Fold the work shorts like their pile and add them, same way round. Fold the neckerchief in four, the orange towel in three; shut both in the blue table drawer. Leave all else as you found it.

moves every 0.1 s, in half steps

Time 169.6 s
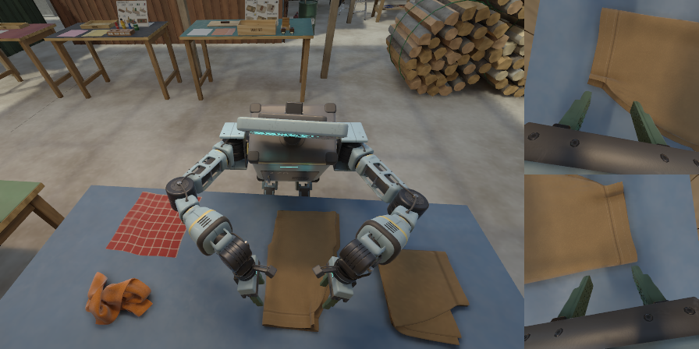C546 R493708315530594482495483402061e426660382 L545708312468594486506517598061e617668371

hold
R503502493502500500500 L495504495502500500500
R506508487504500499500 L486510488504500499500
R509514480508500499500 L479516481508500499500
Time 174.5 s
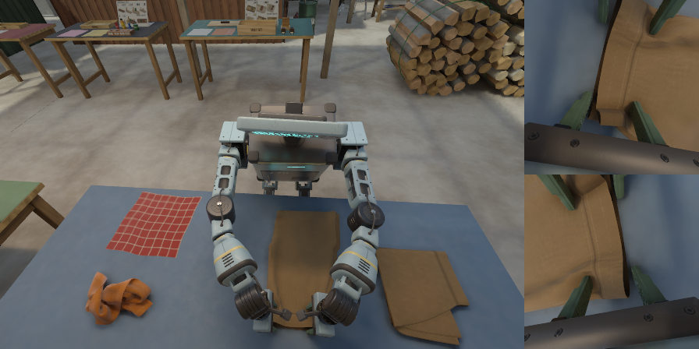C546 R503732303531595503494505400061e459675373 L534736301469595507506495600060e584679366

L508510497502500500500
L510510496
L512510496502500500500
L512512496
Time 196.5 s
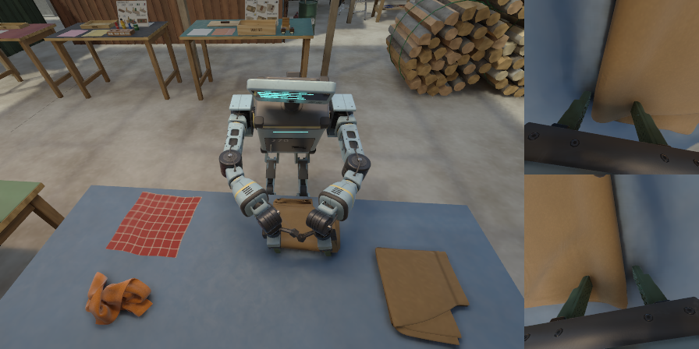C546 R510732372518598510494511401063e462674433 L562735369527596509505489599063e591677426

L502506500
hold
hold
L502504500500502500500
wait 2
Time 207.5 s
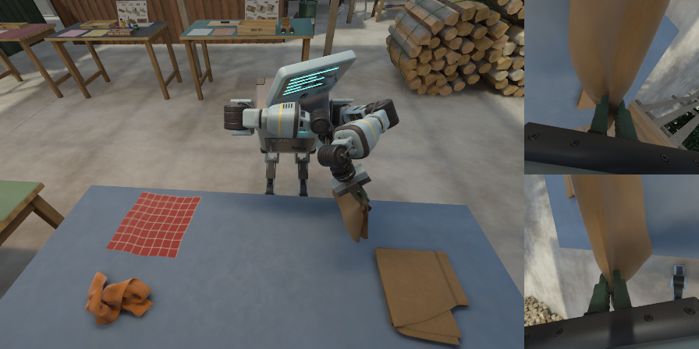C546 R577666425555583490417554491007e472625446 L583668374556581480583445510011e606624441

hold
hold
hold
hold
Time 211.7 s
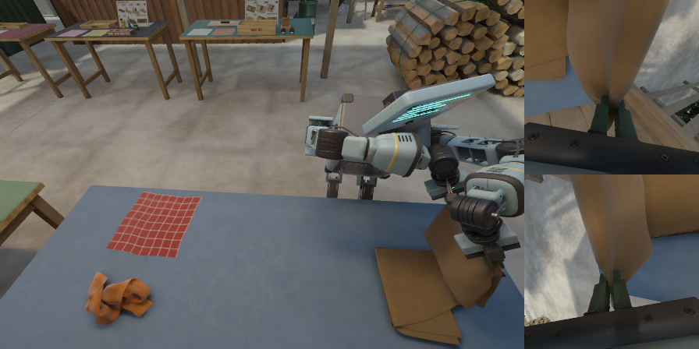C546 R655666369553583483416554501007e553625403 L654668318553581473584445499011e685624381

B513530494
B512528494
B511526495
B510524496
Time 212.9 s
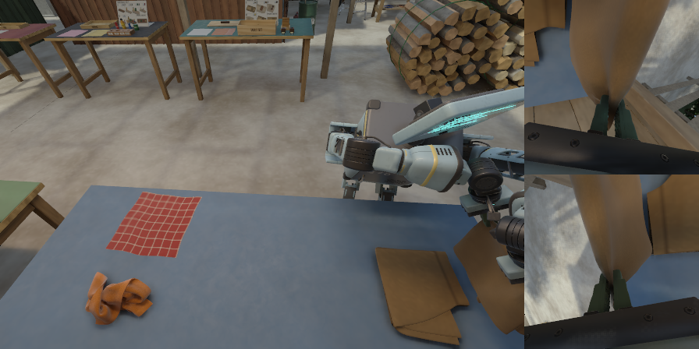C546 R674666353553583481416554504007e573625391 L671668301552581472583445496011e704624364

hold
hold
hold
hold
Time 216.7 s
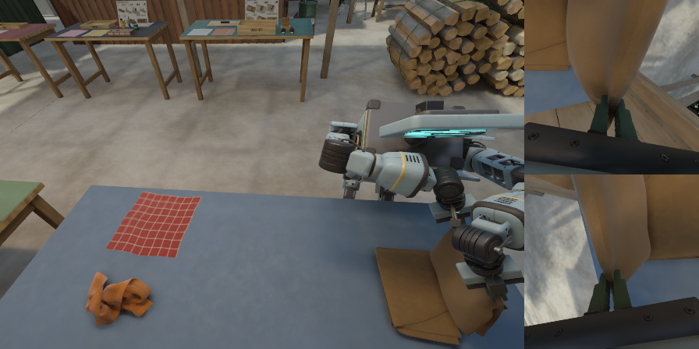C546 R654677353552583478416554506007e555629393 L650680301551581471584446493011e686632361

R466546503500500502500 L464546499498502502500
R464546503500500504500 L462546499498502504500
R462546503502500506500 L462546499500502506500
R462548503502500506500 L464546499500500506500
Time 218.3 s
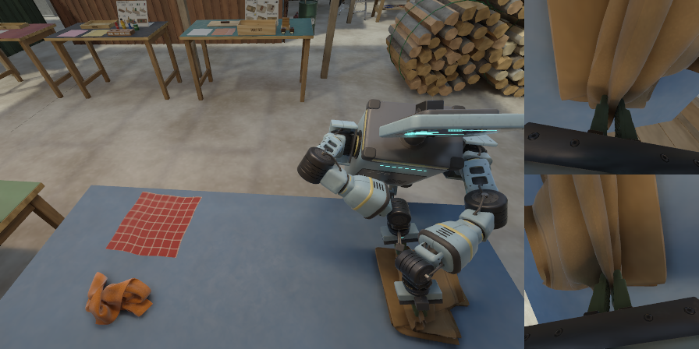C546 R623718354531593480406533507007e541640393 L619720302530591472594467492011e666657359

R490516502 L490514496
R496508502
R498504502
hold
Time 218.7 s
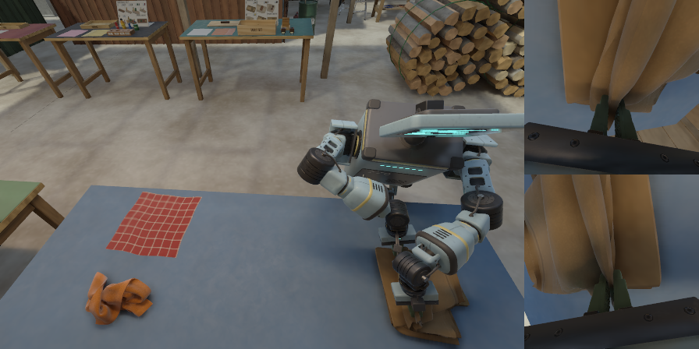C546 R622719354530593480405532507007e541640393 L618722302528592472595468492011e665659359

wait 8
R496504504502500504500 L498502498498500504500
R490506506502500506500 L494502500498500506500
R486508508502500508500 L490504502500502508500
R482510509502500510500 L484506504500502510500
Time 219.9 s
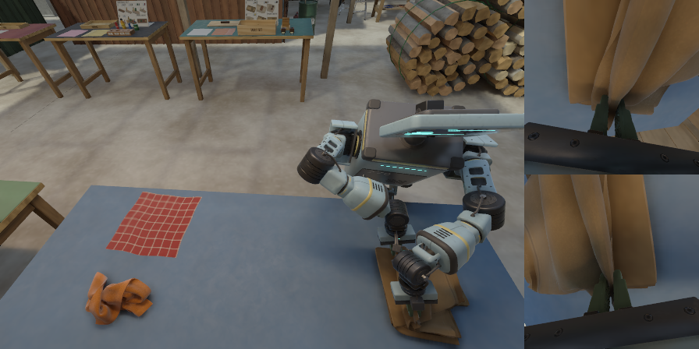C546 R621720354527594480405529508007e541640394 L617722303526592472595471493011e666658359

R480512509502500512500 L482510505500500512500
R482512511500500512500 L484512504500500512500
R486512508500500510500 L486512504
R490512508 L490512502500500506500
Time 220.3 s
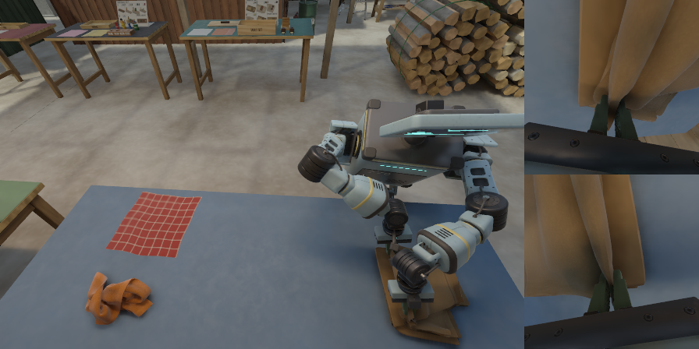C546 R617722356520596480403522508007e541638394 L613724304520594472597477493011e667659358

R494510506502500504500
hold
L496508498500502504500
hold
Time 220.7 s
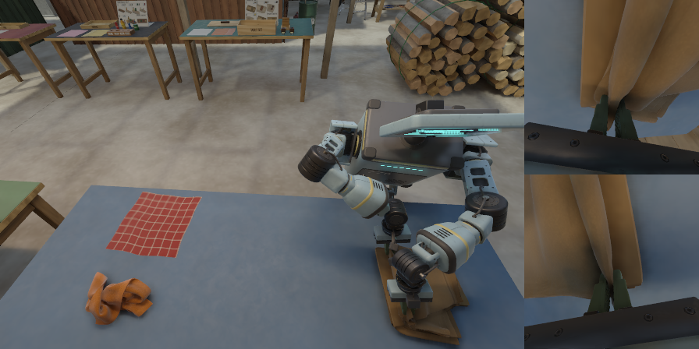C546 R616722356519596480403521508007e541638394 L613724305519594472597478493011e668659358

hold
R494506504504500502513 L492508498504500506511
R490504504504500502524 L488506500504500510522
R488502504 L486504500502500512500
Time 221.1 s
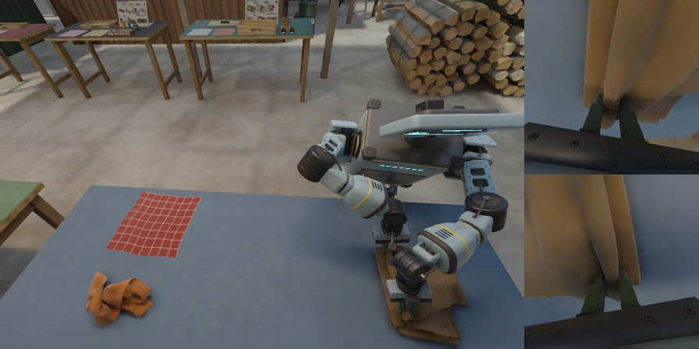C546 R615722356519596481403521508027e540638394 L611725305516595473598482492030e668659358

R488498500500500500516e496494506 L490500500502500510514e506492496
R488500500 L490500500502502508500
R488502500500500502512 L490502500500502508511
R488504500 L490504500500500508500
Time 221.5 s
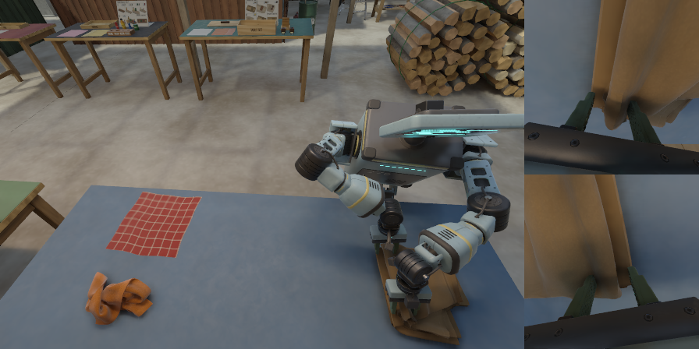C546 R612722357518597481402520508055e539638396 L609725305509596474599488492055e669658358

R490500500 L490502500500500506500
R490488502 L494488500500500506500
R492474504500498502500 L496474502500500506500
R490458508502498504500 L500458504502500508500
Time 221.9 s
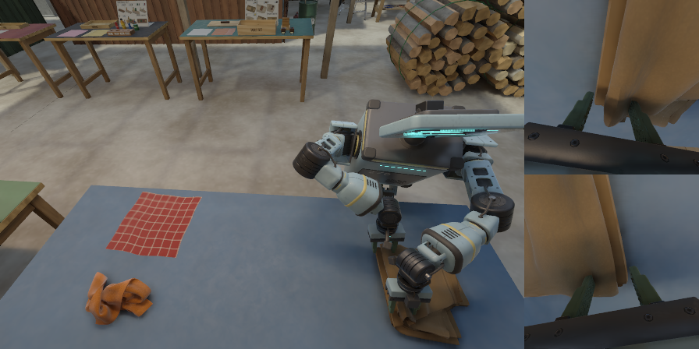C546 R610720357518597482402520508055e537637397 L607722305505596474599493492055e671657357

R484446510502500506495e481492519 L504448506502500510495
R480444515e475496523 L512442506500500510500
R475448519502500502495e469492529 L520444505500500506495
R473452521500500500495e463502531 L532450505
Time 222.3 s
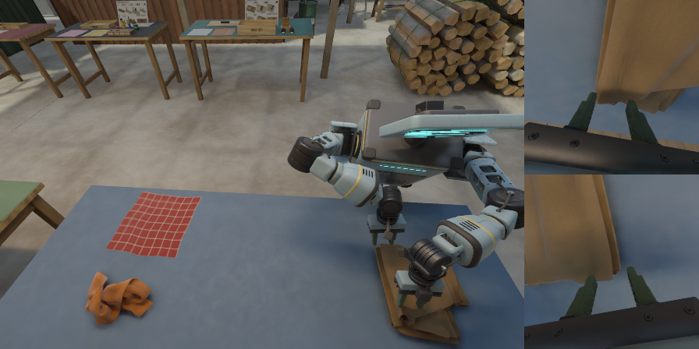C546 R607710360515597483402517508047e532634403 L609711306499597474600499492046e678650356

R471456523500500500495e461512529 L540456505500500502495
R467464525500500500495e461516529 L548462505
R467470523500500500495e463516529 L550464503502500502495
R473478521500500500495e473512525 L542476503
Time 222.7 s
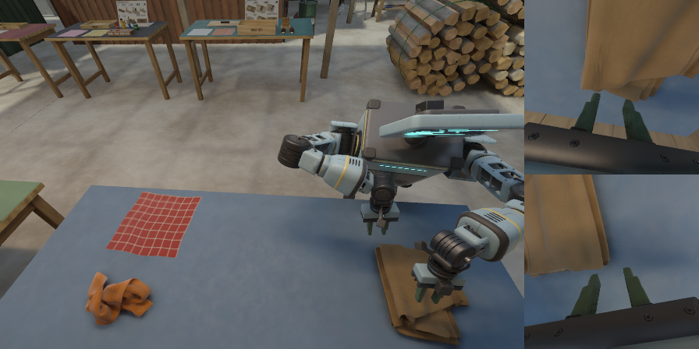C546 R599700366515597482402517508037e523637410 L619701307497597475600501492036e690644355

R480486515502500500495 L530484503502500502495
R488494508502500500495 L516492502
hold
hold
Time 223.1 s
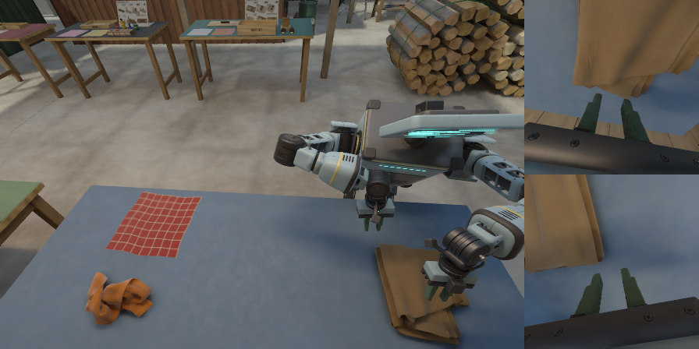C546 R596698368515597483402517508030e520638412 L624698307496597475600502492031e694642355

hold
hold
hold
L500502502
hold
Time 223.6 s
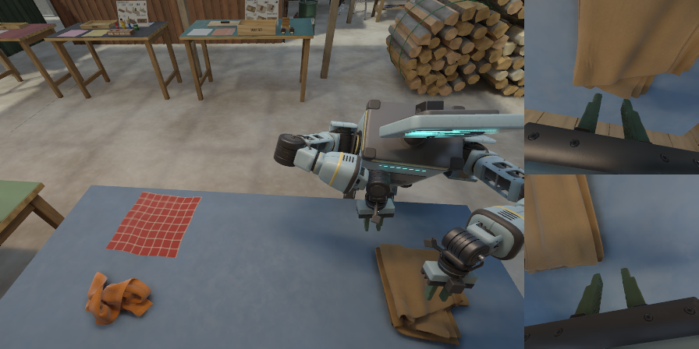C546 R596698368515597483402517508030e520638412 L624699308496597475600502492031e694643355

hold
hold
L516498502500492500497
L534496505502482500500e522488501
L552496508506474502500e538484503
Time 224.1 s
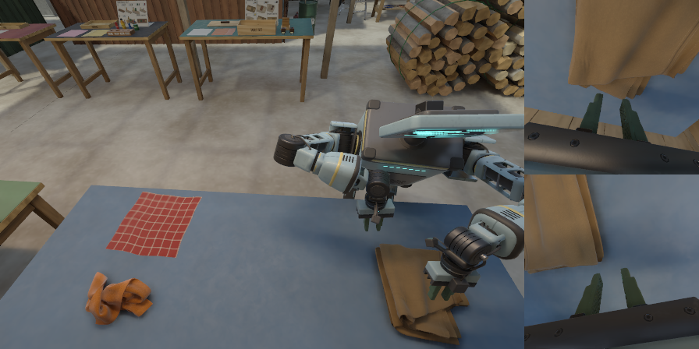C546 R596698368515597483402517508030e520638412 L626698308497597475600502496028e697641355

L562496512506468504495
L568498512508464502500
L568496512508464502500
L562498512508466502500
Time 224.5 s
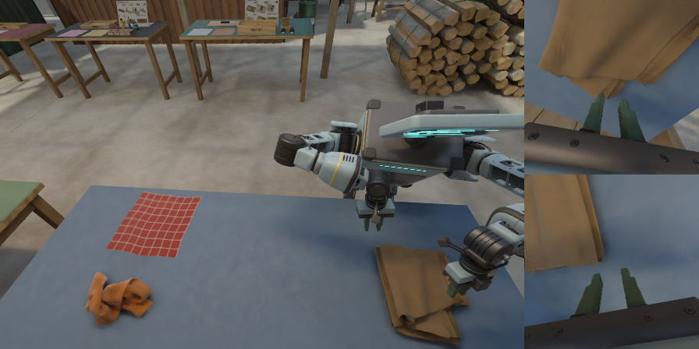C546 R596698368515597483402517508030e520638412 L639698310501598481598503520023e708640355

L560498514508466502495e542492507
L557500516508464502500e540490509
L553500516506464502497
L549502517506464502500
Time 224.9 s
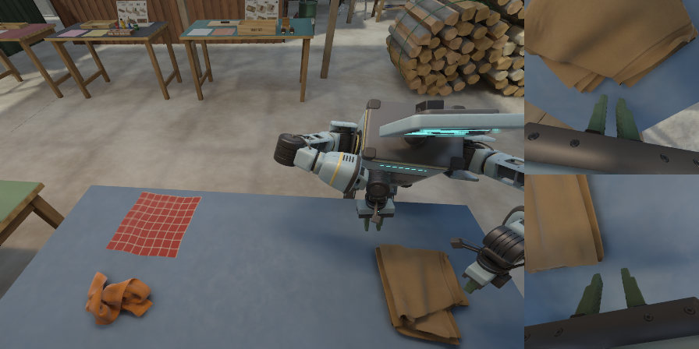C546 R596698368515597483402517508030e520638412 L653697314505599488588502548015e718638357

L544500515508464502500
L540500515506466506500
L537504517504466508495
L535506517504466508500e540502513
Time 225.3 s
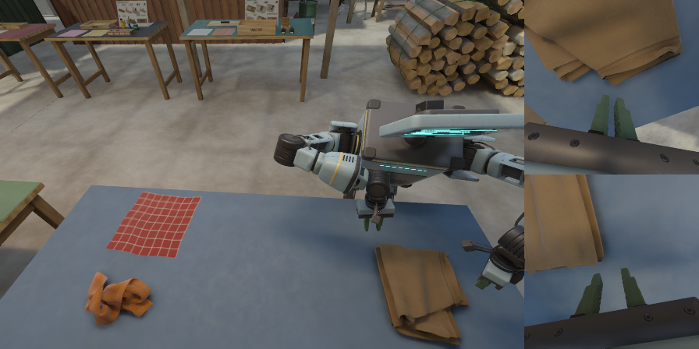C546 R596698368515597483402517508030e520638412 L661698317504600494574502567010e727639359

L535508517504466508500e540500515
L533512517504466510500e542504515
L530514515504466510500
L530518515504466510500
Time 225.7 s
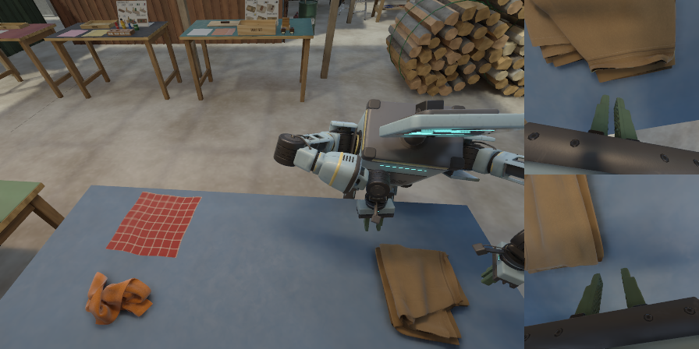C546 R596698368515597483402517508030e520638412 L670700321498600498551503586010e736640362

L528518515504464510497
L527520517504464508500
L523522517504466508497
L518524515504466508500e533508517
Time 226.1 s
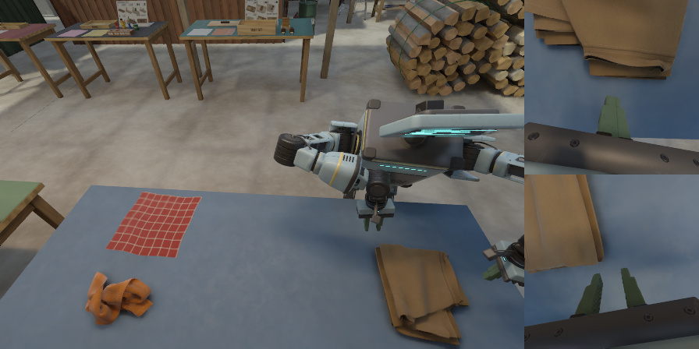C546 R596698368515597483402517508030e520638412 L675704325492600500526502597000e744643365

L516524516504468508500
L512518514502474508500
L508514510502480506500
hold
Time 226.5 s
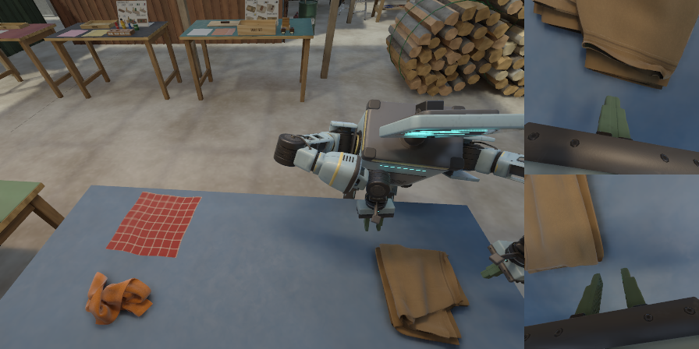C546 R596698368515597483402517508030e520638412 L678708328486599500505500600000e750645368

L500502502500498500500
hold
hold
hold
hold
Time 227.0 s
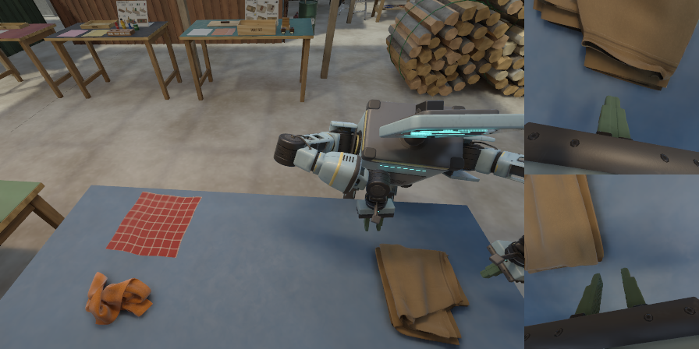C546 R596698368515597483402517508030e520638412 L678709328486599500504500600000e750646368

R504498494498494504503 L494500502500500500510
R508498490498486508505 L490500504500500500520
R512498484498476510500 L484502506
R511500480498470512503 L480502511500500500518
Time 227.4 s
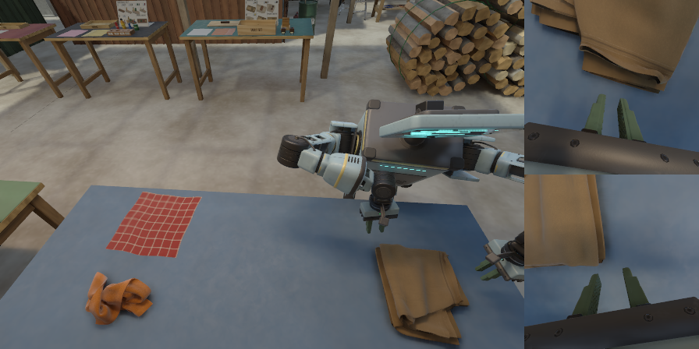C546 R598698366512598483401512498035e523637409 L676709329486599500504500600020e749645368

R511500478498470514500 L478504511
R511498476498470514503 L478504511500500500514
R511498474498468514500 L480504511
R509500474498468514503 L480504511500500502514
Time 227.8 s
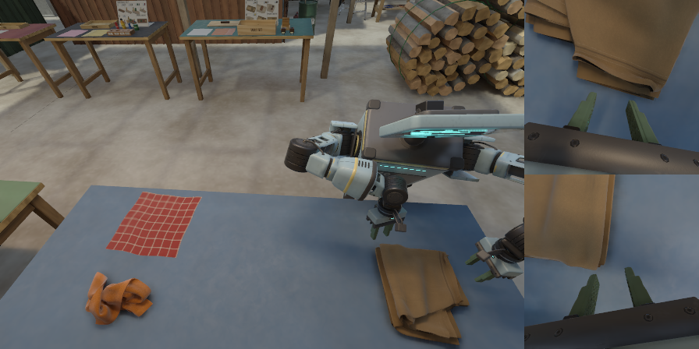C546 R600697360505599484404500471044e529637404 L671709332487599500504500600054e746645366

R509500474498468514500 L482506509e488490496
R509500474498468514503 L482506509500500500513e486492494
R507500472498468514500 L484506508e490498494
R505500472498470514503 L486506506500500500514
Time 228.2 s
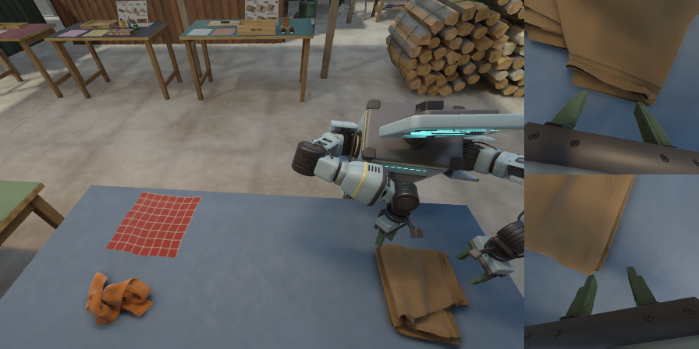C546 R602697355499599484413491452047e535636399 L668711333486599500504500600073e744644365

R505500472498470514500 L486506504
R505500472498468512503 L486506504500500500505
R505500470500468506500e516502490 L488506504
R505500470500468500503 L490508502500500500503
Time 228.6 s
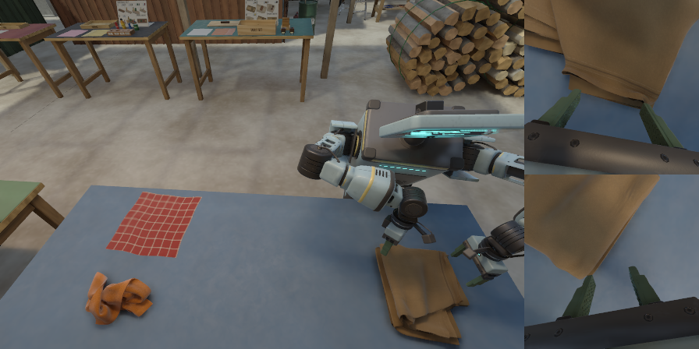C546 R603697347495598483430484431056e540637395 L664712334486599500504500600095e742644364

R505500470502468496500 L492508502
R505502470504466494503 L492508502
R505504470506466492500 L490510502
R505506468506468492503 L492512502500500502505
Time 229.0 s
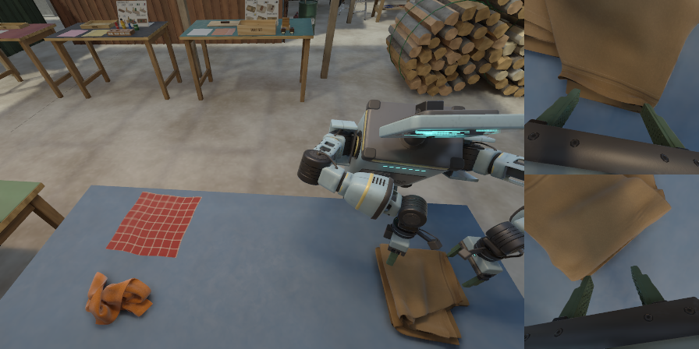C546 R604698341504599486449490415062e540641393 L662714335486599500504500600099e740645363

R505506466504468492500 L492512502
R503508468504466492504 L494512502500500500500
R501508468506466492500 L494514502
R501506466506466492503 L494514502500500500504
